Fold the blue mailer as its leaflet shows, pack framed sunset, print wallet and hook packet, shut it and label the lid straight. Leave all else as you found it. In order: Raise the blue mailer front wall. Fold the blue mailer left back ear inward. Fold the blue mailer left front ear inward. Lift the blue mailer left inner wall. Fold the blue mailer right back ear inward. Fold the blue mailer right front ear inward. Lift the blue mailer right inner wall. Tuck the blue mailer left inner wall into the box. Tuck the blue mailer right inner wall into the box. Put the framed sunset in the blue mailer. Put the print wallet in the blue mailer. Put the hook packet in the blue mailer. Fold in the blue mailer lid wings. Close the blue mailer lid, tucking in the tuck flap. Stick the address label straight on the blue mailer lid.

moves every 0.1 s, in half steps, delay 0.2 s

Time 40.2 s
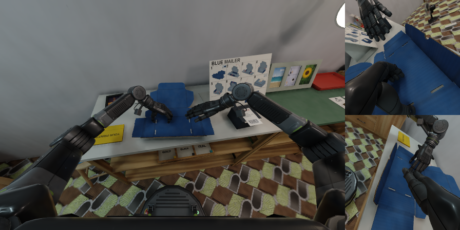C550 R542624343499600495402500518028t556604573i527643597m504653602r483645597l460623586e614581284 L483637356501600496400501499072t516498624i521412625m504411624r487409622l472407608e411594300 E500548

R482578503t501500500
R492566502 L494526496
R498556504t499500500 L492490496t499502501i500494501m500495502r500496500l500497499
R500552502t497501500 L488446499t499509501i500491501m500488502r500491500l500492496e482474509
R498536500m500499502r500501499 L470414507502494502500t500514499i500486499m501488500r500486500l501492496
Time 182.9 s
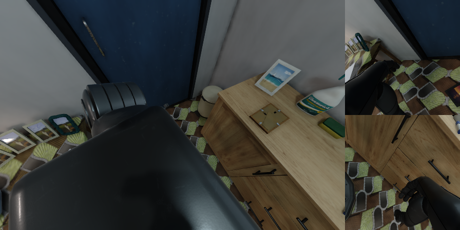C561 R579678186486598490581517556027t515526624i521568625m504568625r487569622l472571609e581566128 L457698345500600500592500460096t515524616i521382617m504382618r487381614l472386595e442625270 E555560

R500536502e502536500 L500538502e475528521
R500544500e504544502 L500546502e477532521
R500552502e504552502 L500552500e481536523
R498558500498500502500e502556504 L500558500e483538523
R500552502e504550504 L500552500e487538519
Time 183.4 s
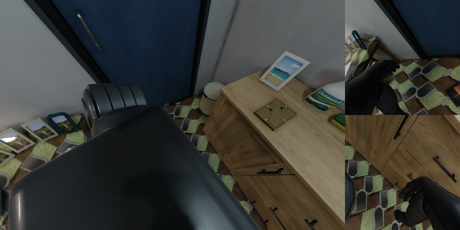C562 R577678184486598490581517556027t515526624i521568625m504568625r487569622l472571609e578565126 L454698343500600501592500460096t515524616i521382617m504382618r487381614l472386595e434621273 E555560

R500544502e508544504 L500546502e489536515
R500542502e508542504 L498544502498500502500e489536515
R500544502e508544504 L498544502e491536514
R500544500e510542506 L500544500e491536512
R500546500e512544505 L500546500e492538508
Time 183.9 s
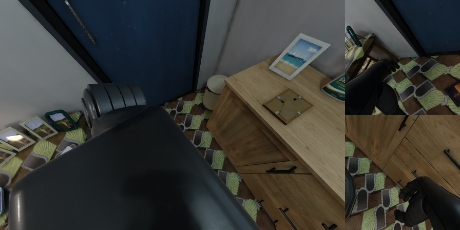C563 R572678181485598489580519556027t515526624i521568625m504568625r487569622l472571609e575564124 L449698339499600500592501461096t515524616i521382617m504382618r487381614l472386595e426618274 E555560

R500548500e512546505 L500548502e496540506
R500546502e512546505 L502546502e498540502
R502546502e512546507 L502546500e500540500
R500544500e514544507 L500546500e500540500
R500544500e516544509 L498546500e500540500
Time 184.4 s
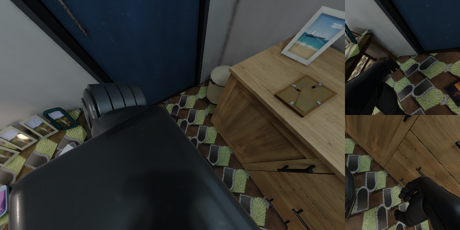C564 R566676177485598489580518557027t515526624i521568625m504568625r487569622l472571609e572562121 L442696335499600500592501461096t515524616i521382617m504382618r487381614l472386595e418614271 E555560

R500544502e516544509 L500546502e502540500
R500544502e516546509 L500544502e502540500
R500546502e516548509 L500546500e502542500
R500546500e520546511 L500546500e502542500
R500548500e520548511 L500548500e502542500
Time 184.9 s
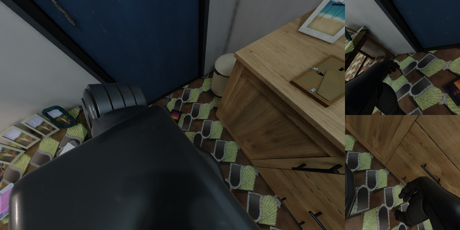C565 R559673172485598489580518557027t515526624i521568625m504568625r487569622l472571609e569559119 L434693329499600499592501462096t515524616i521382617m504382618r487381614l472386595e411610266 E555560

R500546500e522546513 L502546502e502540502
R500544502e522546513 L500546502e502540502
R502544502e522548513 L500546502e502540502
R500544502e524548513 L500546500e502540502
R502546500e524548515 L502546500e504540502
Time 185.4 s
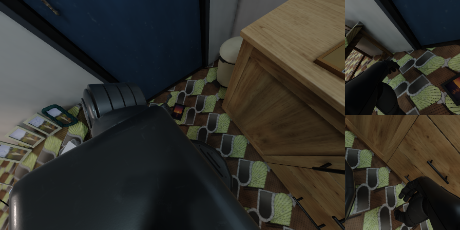C566 R552669167485598489579518558027t515526624i521568625m504568625r487569622l472571609e568555117 L424689322499600499593501463096t515524616i521382617m504382618r487381614l472386595e403604259 E555560

R502540502e526546516 L500542502e502538502
R502542502e526548518 L502542504e502538502
R500540502e530548519 L502540502e502538502
R502534502e534544523 L504534504e500534500
R502522502e530532519 L502524502502500498500e498526500
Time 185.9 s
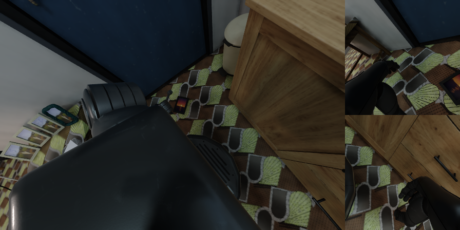C565 R545662161485598489578519560027t515526624i521568625m504568625r487569622l472571609e567549115 L414682313499600499594501465096t515524616i521382617m504382618r487381614l472386595e395596250 E555560

R502512502502500498500e518520514 L502514502e498514498
L502504502
hold
R498500500
hold
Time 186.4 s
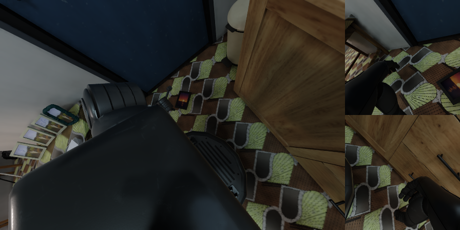C563 R541655158486599490577517562027t515526624i521568625m504568625r487569622l472571609e570544117 L409675308500600500594500467096t515524616i521382617m504382618r487381614l472386595e389591244 E555560

R500500500
hold
B502504500
B508514500
L500502502 B515527500
B523539501
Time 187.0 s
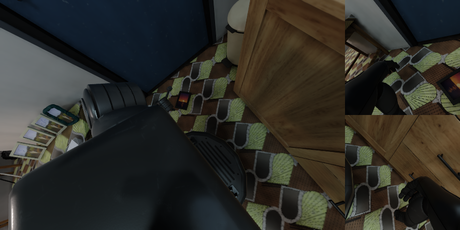C563 R541656158486599490577517561027t515526624i521568625m504568625r487569622l472571609e570545116 L409675309500600501594500466096t515524616i521382617m504382618r487381614l472386595e390591245 E555560

B527548501
B530553501
B530553500
B529549500
B524542500
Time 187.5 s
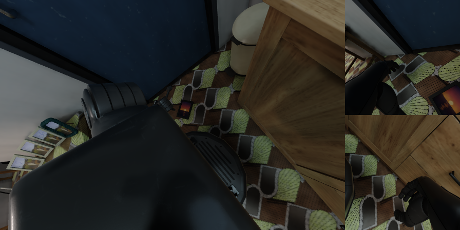C563 R541655158486598489577517561027t515526624i521568625m504568625r487569622l472571609e570545113 L409676309500600500594500467096t515524616i521382617m504382618r487381614l472386595e390591242 E555560

B518531500
B510518500
hold
hold
hold
